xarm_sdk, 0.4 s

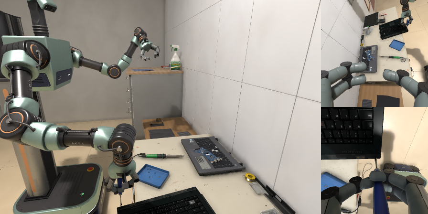R 429 -507 110, -10 22 -97, -98 -20 6, 0, tips 0 -8 128, 12 0 127, -12 11 133. L 627 91 550, 25 -71 -66, -93 0 -36, 26, tips 0 22 130, 12 -21 131, -12 -21 131. Camera 486 -1007 575, 16 94 -30, 98 -17 -1
right.set_servo_cartesian([429.3, -507.2, 110.4, 176.6, 13.4, -79.0])
right.set_gripper_position(0)
right.move_thumb(0.0, -7.6, 127.8)
right.move_index(11.5, 0.4, 126.9)
right.move_middle(-11.5, 11.4, 133.2)
left.set_servo_cartesian([626.8, 91.2, 550.5, -151.4, -41.2, -110.0])
left.set_gripper_position(178)
left.move_thumb(0.0, 22.4, 129.8)
left.move_index(11.5, -21.1, 130.9)
left.move_middle(-11.5, -21.1, 130.8)

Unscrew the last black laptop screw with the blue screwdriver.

right.set_servo_cartesian([428.0, -505.9, 108.7, 176.6, 13.4, -67.8])
right.move_thumb(0.0, 6.9, 117.8)
right.move_index(11.5, -7.6, 121.8)
right.move_middle(-11.5, -7.6, 121.0)
left.set_servo_cartesian([627.1, 91.0, 550.2, -151.4, -41.1, -110.0])
left.set_gripper_position(180)
left.move_thumb(0.0, 22.3, 129.8)
left.move_index(11.5, -21.2, 131.0)
left.move_middle(-11.5, -21.3, 131.1)
